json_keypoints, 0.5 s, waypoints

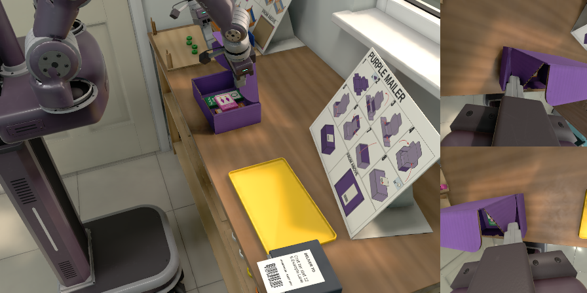R 507 -92 177, 14 33 -93, 5 -95 -32, 0. L 502 170 178, 15 -34 -93, 0 -94 34, 0. Base. Camera 180 -1038 793, 20 74 -65, 95 -31 -7
{"right": {"points": [490.6, -131.4, 289.1, 506.7, -82.7, 180.2, 507.8, -101.6, 173.7]}, "left": {"points": [484.6, 210.6, 289.6, 502.2, 160.7, 181.5, 502.1, 179.5, 174.6]}, "base": [0.0, 0.0, 0.000]}

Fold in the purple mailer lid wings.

{"right": {"points": [483.3, -107.1, 285.6, 499.0, -58.0, 176.8, 500.1, -76.9, 170.2]}, "left": {"points": [478.0, 184.4, 286.3, 495.5, 134.4, 178.1, 495.4, 153.2, 171.3]}}
